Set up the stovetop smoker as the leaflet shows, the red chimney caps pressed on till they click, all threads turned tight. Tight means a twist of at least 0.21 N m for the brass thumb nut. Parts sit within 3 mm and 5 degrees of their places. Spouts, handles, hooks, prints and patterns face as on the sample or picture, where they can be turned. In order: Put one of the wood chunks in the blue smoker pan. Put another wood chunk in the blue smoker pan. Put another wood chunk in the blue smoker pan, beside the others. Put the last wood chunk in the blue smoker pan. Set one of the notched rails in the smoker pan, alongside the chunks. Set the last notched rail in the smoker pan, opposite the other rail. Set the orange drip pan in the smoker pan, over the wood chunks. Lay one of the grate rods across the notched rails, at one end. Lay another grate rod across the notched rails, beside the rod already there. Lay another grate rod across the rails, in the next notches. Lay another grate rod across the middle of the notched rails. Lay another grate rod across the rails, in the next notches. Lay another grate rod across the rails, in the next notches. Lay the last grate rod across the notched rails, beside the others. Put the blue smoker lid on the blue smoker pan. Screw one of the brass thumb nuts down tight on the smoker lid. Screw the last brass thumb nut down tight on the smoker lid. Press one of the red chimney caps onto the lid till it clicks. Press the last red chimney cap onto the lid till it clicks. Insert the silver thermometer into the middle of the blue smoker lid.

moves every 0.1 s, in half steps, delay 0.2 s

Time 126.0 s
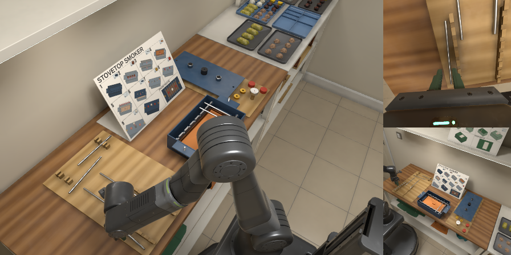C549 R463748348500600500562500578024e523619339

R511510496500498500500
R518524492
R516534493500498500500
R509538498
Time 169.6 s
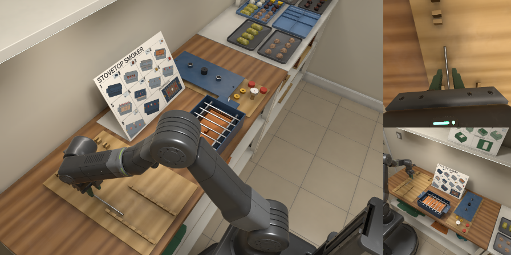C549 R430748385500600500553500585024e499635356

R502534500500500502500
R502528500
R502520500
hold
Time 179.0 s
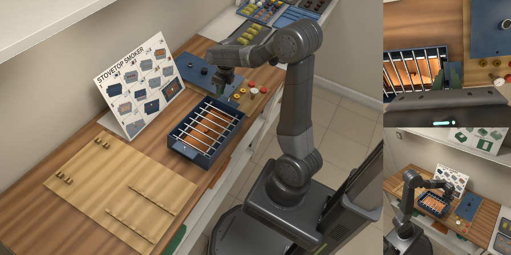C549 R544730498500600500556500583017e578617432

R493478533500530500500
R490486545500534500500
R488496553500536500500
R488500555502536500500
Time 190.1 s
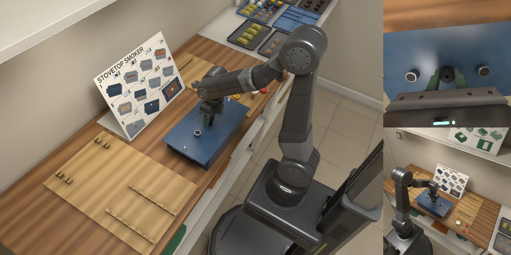C549 R532738463500600500556500583034e578613417

hold
hold
R502500498
hold
hold
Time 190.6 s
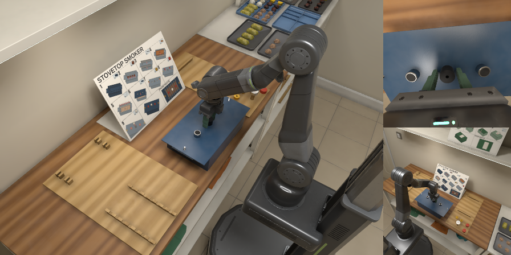C549 R532738463500600500556500583046e578613417

hold
hold
hold
R502500500
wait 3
R500480500
R502462502500498500500
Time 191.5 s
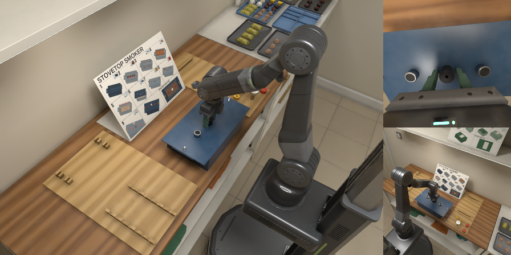C549 R532738463500600500556500583046e578613417

R512448513500488500500
R520448529500476500500
R533464548500466500500
R539486564500462500500
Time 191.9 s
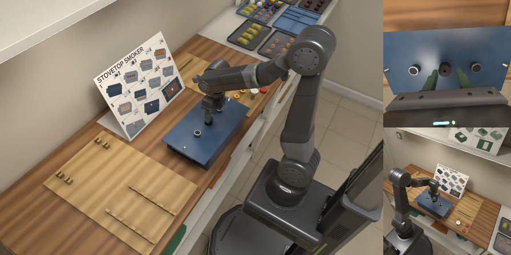C549 R533730465500600500550500586046e582612415

R542500569500462500500
R542506569500462500500
R544508569500462500500
R544506569502462500500
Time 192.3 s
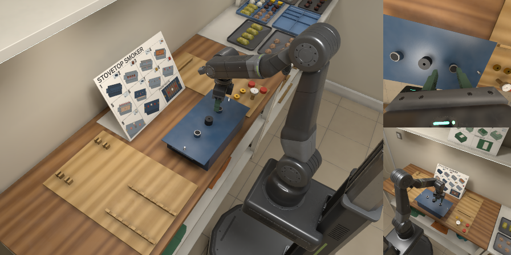C549 R542727478500600499525501597046e585612418

R543506567502460498500
R543506567502460498500
R542508569500462500500
R542508569500462500500
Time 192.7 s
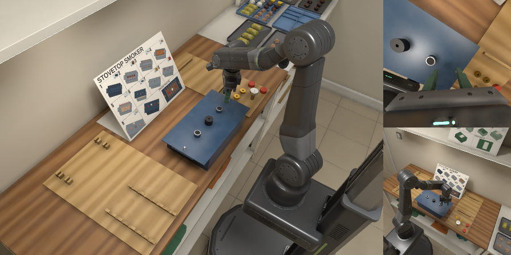C549 R551729493500600500496500600046e584614426

R543508567502462500500
R543508565502462500500
R543512565502462500500
R541522564500460498500
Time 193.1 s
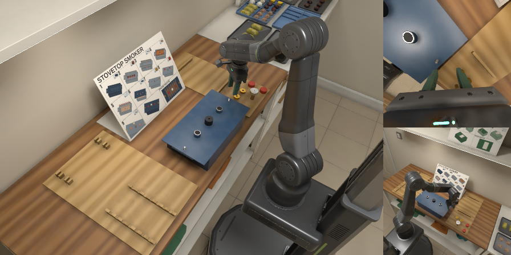C549 R560731508499600499468500595046e583617436

R535538557500460498500
R529550545502462500500
R519556527502468500500
R510554510502476500500
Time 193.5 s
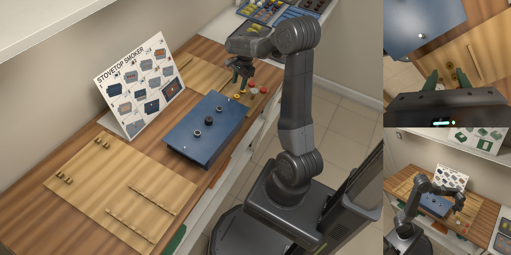C549 R568737522500600499442501581046e583622448

R502542500
R500526498500496500500
R500512498
hold
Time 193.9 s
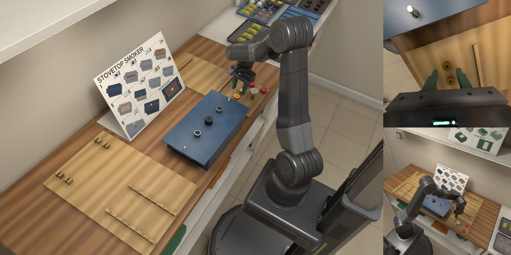C549 R570748525500600500431500572046e582627456

hold
hold
hold
R499496496
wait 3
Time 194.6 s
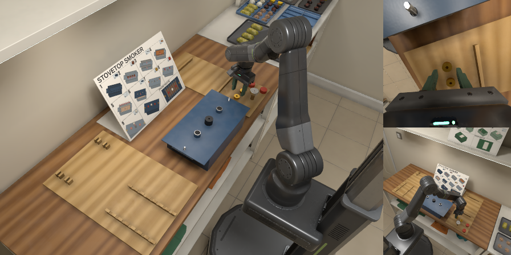C549 R570749525500600499430500572046e581628457

R499512496
R499524496
R498532498
R498532498
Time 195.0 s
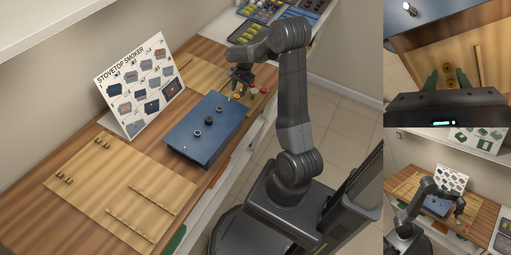C549 R570751524500600499430500572046e581628457

R501526496
R501518496
R500510498
R500502498
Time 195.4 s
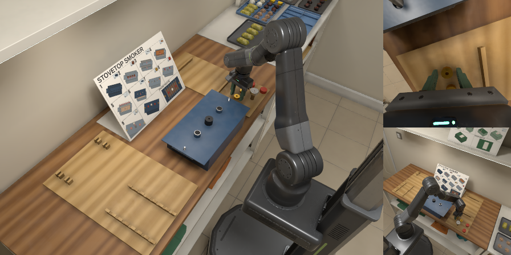C549 R570757524500600499430500572046e579631461

hold
R501498496502500500460
R501498496502500500460
R500498498500500500460
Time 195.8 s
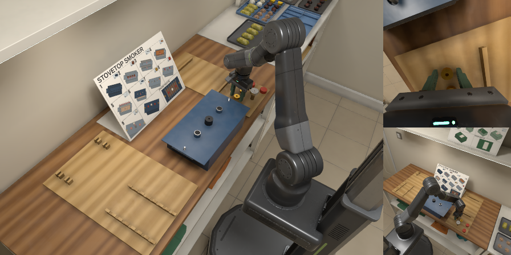C549 R570758524500600499430500572046e579631462

R500498498500500500460
R500498498500500500490
R500498498500500500490
R500498498500500500490
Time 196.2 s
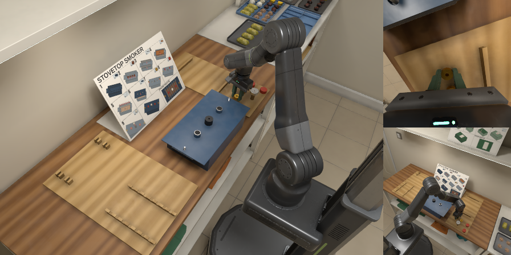C549 R570758524500600500430500572028e579631462

hold
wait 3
R498480498500496500500
R498458498500490500500
R495436493502480500500
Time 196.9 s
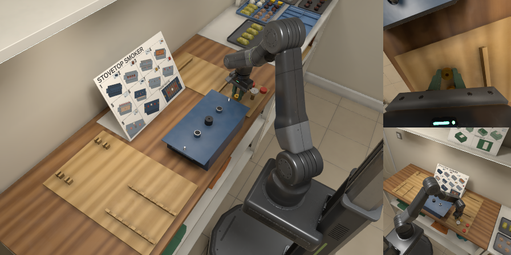C549 R570758524500600499430500571027e579631462

R490424490500470500500
R474422480500464500500
R459432471500462500500
R446452457500460500500
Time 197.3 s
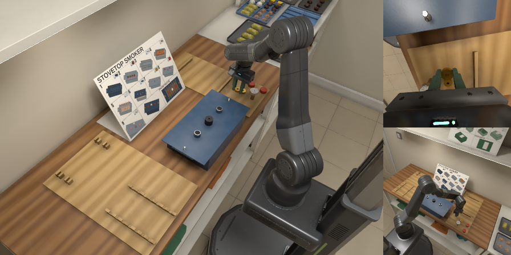C549 R568744523500600500419500558027e581626455

R437472449500460500500
R435482443500462500500
R436484437500462500500
R441484434500462500500
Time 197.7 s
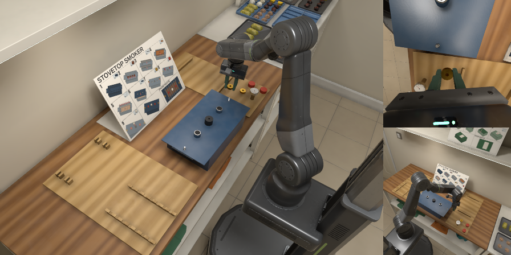C549 R556735514500600500405500532027e580621444

R446484431498462502500
R450484428498462502500
R455484425500462500500
R457484423500462500500
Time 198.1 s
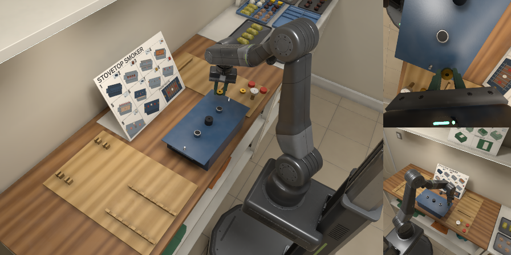C549 R544732502500600500400500507027e577618435

R458484421500462502500
R460484422500460502500
R462482420500460500500
R464484421498462500500
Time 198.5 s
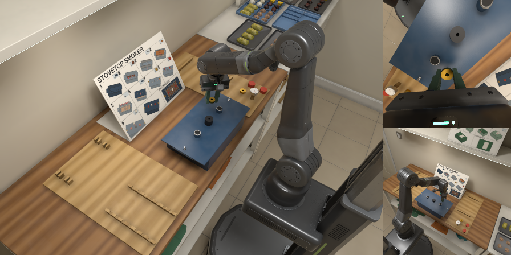C549 R533729483500600500403500475027e578615425

R466484421498462500500
R466484421498462500500
R465484419500462502500
R465484419500462502500
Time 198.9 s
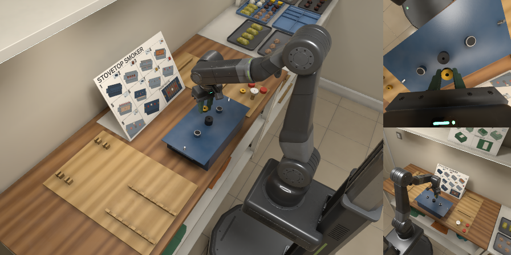C549 R526726468501600500413501451027e580613416

R466484421500462500500
R466484421498462500500
R464484421498462500500
R464486421498462502500
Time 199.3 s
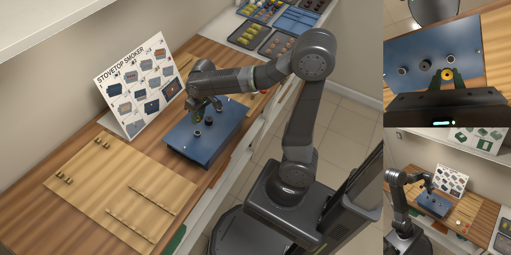C549 R517722449501600501433501425027e582611409

R466492423498462502500
R471502434500466500500
R479514448500474500500
R490520471498486500500
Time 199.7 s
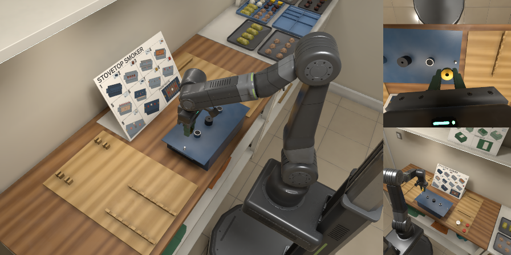C549 R510720432500600500457500410027e582611405

R498520491
R500512500500498502500
hold
hold
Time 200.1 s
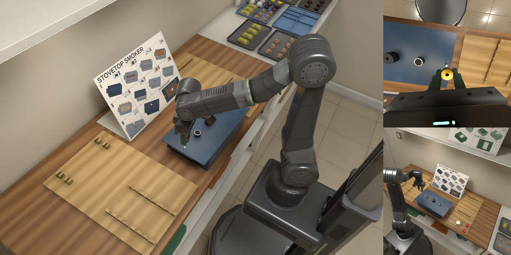C549 R507724427501600500466500406027e579612403

hold
hold
R503500503
R503500505
hold
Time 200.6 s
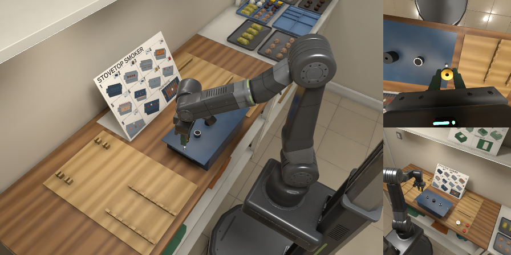C549 R507724427500600500466500406027e579612403

hold
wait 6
R502514498
R502528498
R502534498
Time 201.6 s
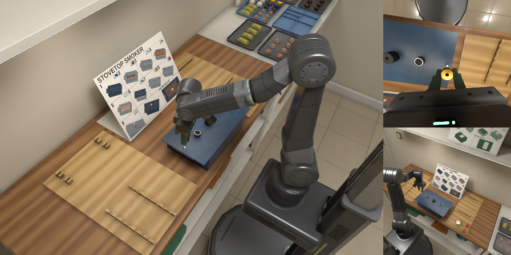C549 R508724427500600500466500406027e579612403

R500530498
R502526498
R502522500
R502518500
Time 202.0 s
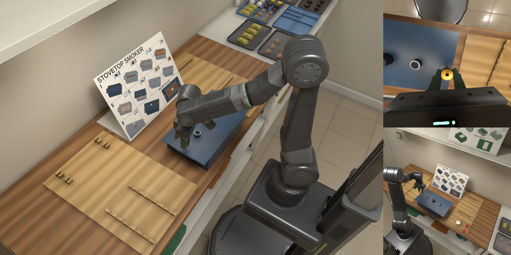C549 R508731427500600500466500406027e574613404

R502516500
R502512500
R500510500
R502506500
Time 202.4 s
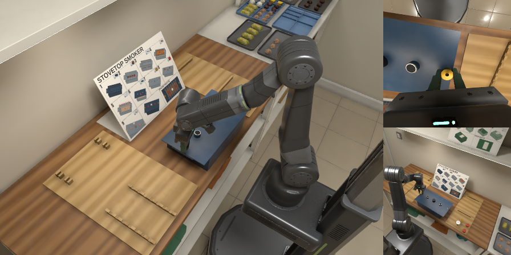C549 R508735427500600500466500406027e571614404

hold
hold
R502504498500546500500
R502504498500592500500
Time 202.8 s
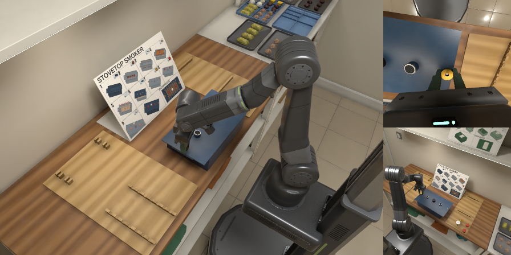C549 R508736427500600500466500406027e571614404

R502504498500610500500
R500504498500612500500
R500504498500614500500
R500504498500614500500
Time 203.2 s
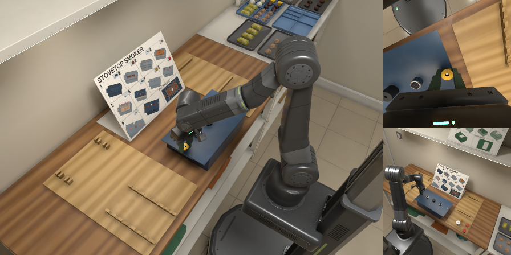C549 R508736427500600500423500436027e571614404

R500504498500612500500
R500504500500612500500
R502504500500612500500
R502504500500614500500
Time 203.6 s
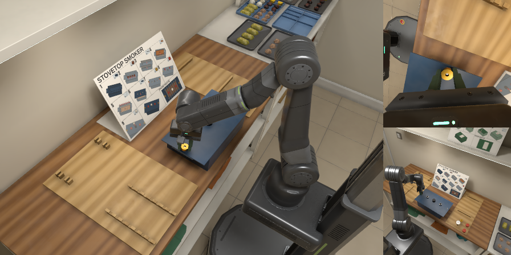C549 R507737427500600500403500524027e571614404

R502504500500614500500
R502504500500612500500
R502504500500612500500
R502504500500612500500
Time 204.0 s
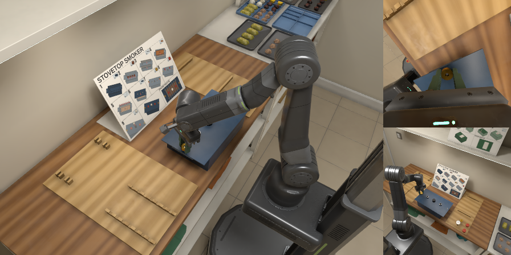C549 R507737427500600500452500588027e571614404

R502504500500612500500
R502504500500614500500
R502504500500614500500
R502504500500612500500
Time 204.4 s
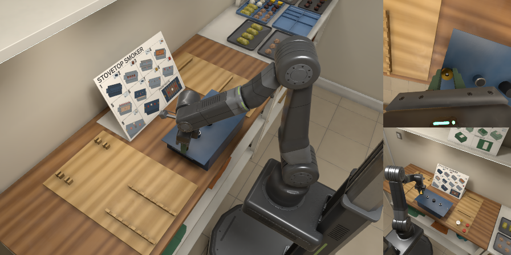C549 R507737427500600500532500595027e570614404

R502504498500612500500
R502504498500612500500
R502504498500612500500
R502504498500614500500
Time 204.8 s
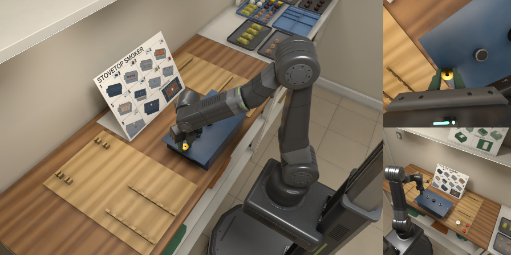C549 R507737427500600501592500540027e570614404

R502504498500614500500
R502504498500612500500
R502504498500612500500
R502504498500612500500
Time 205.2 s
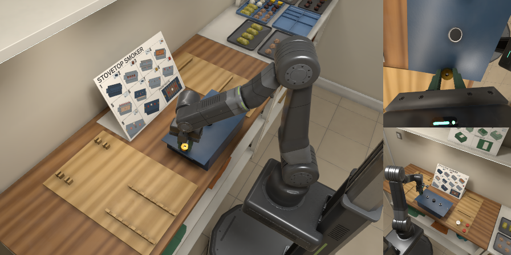C549 R508737427500600501595500469027e570614404

R502504498500612500500
R502504498500606500500
R502504498500568500500
R502504498500526500500
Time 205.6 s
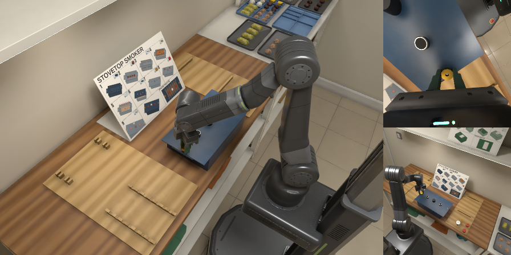C549 R508737427500600500542500409027e570614404

hold
hold
R502504498500500500510
R502504498500500500509
hold
